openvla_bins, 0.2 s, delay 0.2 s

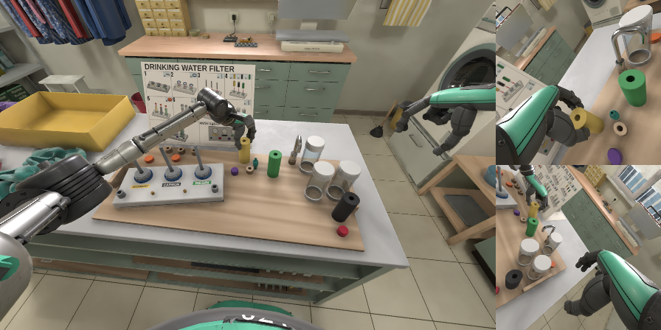R 381 -61 418, 0 66 75, -39 -69 61, 68, tips 15 5 124, 24 89 125, 6 89 125, -10 40 66, -22 39 60. L -11 -80 667, 1 68 74, -60 59 -54, 37, tips 15 -19 125, 24 -70 126, 6 -71 126, -10 -40 66, -22 -39 60. Base. Head 7 45. Camera 1390, -1 -68 -74

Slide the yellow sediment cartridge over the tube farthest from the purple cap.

128 128 128 128 128 128 182 128 128 128 128 128 128 128 128 128 128 128 128 128 128 128 128 128 128 128 128 128 51 129 116 125 127 133 127 128 133 126 128 128 126 129 128 126 128 128 128 128 128
